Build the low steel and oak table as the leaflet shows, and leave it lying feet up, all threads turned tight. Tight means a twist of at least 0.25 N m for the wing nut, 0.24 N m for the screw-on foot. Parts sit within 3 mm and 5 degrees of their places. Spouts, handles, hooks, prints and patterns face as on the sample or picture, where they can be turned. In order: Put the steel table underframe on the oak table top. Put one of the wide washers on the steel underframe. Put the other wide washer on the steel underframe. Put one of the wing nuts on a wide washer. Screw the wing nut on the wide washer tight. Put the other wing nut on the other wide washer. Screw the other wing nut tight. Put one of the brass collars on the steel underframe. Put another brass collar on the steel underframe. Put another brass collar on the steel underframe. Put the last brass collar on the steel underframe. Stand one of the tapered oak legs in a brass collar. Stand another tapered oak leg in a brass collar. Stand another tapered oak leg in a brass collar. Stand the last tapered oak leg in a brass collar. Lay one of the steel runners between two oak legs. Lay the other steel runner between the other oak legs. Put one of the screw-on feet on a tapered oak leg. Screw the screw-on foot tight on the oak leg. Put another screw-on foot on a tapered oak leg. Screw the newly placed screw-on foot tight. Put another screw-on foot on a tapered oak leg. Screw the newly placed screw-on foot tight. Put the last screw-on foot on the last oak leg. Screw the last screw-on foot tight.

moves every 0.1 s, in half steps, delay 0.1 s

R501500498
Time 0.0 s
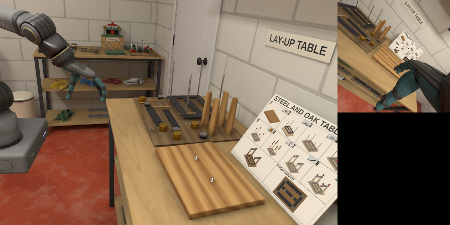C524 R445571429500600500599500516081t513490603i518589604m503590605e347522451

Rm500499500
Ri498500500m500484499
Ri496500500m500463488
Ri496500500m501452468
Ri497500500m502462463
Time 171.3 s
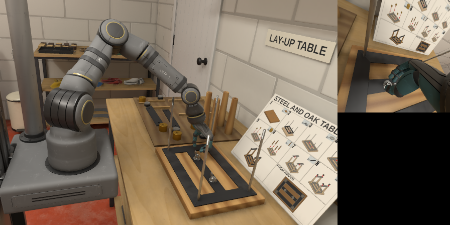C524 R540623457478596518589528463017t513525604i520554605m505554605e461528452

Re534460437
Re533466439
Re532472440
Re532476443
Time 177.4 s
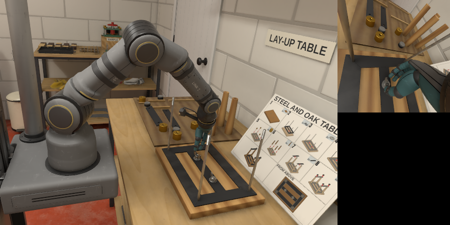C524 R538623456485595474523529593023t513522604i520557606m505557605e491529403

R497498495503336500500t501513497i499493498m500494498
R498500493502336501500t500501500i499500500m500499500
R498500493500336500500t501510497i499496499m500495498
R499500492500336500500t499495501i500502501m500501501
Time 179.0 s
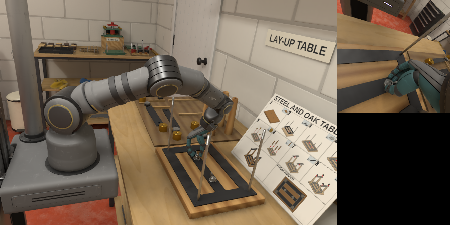C524 R539629455514596474431528567017t512524605i520554605m505554605e500541404

R507500504502654501500
R507500501500654500500
R507500501501654498500t501501499
R508500499501654498500
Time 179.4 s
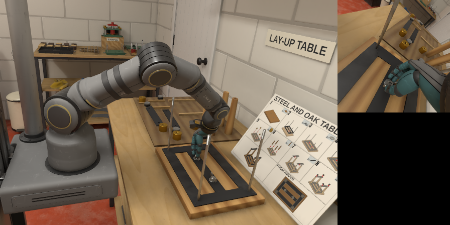C524 R539629455490596472503528596018t512524605i520554605m505554605e494532403

R507500498501654498500
R508500496501654498500
R507498495501654498500
R507498495501654498500
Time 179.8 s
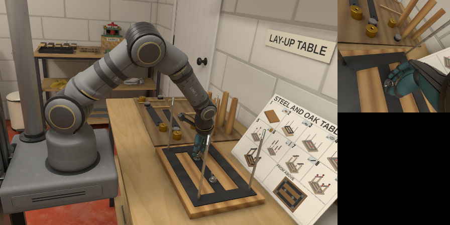C524 R539630456473596488573529562018t512524604i520554605m505555605e485523415

R505496494501654498500t502502500
R505496494500654497500
R505494494500646497500
R504494495498608496500
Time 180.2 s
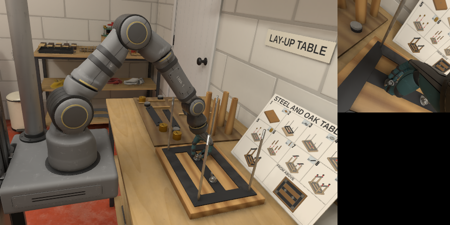C524 R540630456472595512595529488017t513525604i520554605m505555605e474522435

Rm500498499
Rt502501500
hold
hold
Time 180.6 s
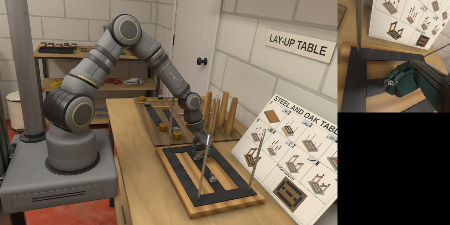C524 R540629456480596521585527455018t512524604i520554605m505555605e470524442

hold
R502486501499452502500t502499500i500503500m500501500
R499474504500402503500m500502500
R499464504502362501500t502498500
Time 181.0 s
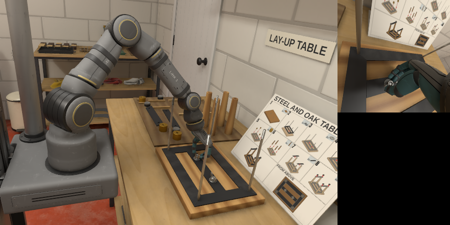C524 R540629456478596518589527464019t513523604i520555605m505555605e472522437

R499462504501344498500t500498500m500502500
R499468504501336498500t499499500
R499478504501334498500
R497486503503334500500
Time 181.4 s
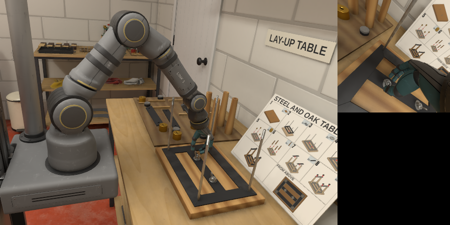C524 R539624456471595495587529540022t514522604i520557606m505557605e481520417

R499490502506334500500
R497494500506334500500
R496496499504334501500t499503500i500497500m500498500
R495498496504334501500t500504499
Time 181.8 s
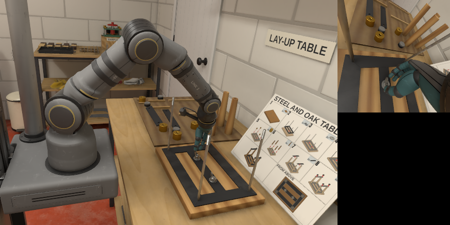C524 R539623456485596474523529593023t513522604i520557606m505557605e491528405

R495498493502334501500t500512497i499494498m500495498
R496498492502336501500t500502500i500498500m500499500
R496498492500336500500t500507498i499496499m500497499
R498500490500336500500t500495502i500502501m500501501
